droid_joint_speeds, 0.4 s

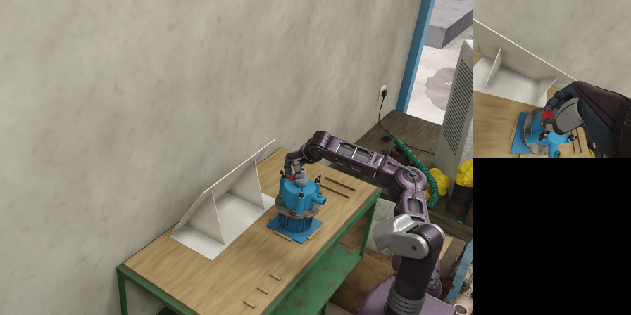R joints 120 64 -112 79 77 -67 40, 567 -430 301, 2 -1 -100, 91 -40 2, 12, tips 13 24 105, 20 47 105, 6 50 105, -8 36 47, -19 35 43. Torso joints 736. Base. Camera -85 769 1238, 49 -68 -54, -79 -61 5

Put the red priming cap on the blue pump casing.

[-0.23, 0.35, 0.20, -0.49, 0.68, 0.24, -1.61, 1.00, 0.000, 0.000, 0.000, 0.000, 0.000, 0.000, 0.000, 0.000, 0.000, 0.000, 0.000, 0.000, 0.000, 0.000, 0.000, 0.000, 0.000, 0.000, 0.000]
